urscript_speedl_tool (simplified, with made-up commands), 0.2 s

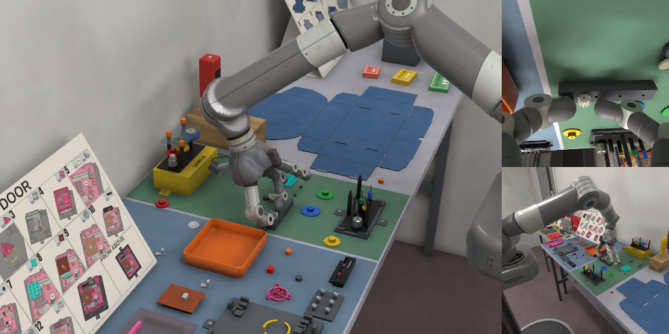R 65 977 1477, 40 91 -8, 39 -9 91, 18, tips 0 -22 158, 30 125 157, 0 19 161, -30 124 157. Base. Camera 1002, 1 50 86, 100 -1 0

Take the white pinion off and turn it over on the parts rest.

speedl(in_tool([0.004, -0.001, 0.018, 0.00, 0.00, 0.00]), a=5)
rq_move(225)
set_thumb([0.000, 0.000, 0.000])
set_index([0.000, 0.000, 0.000])
set_middle([0.000, 0.000, 0.000])
set_ring([0.000, 0.000, 0.000])
set_base([0.000, 0.000, 0.00])
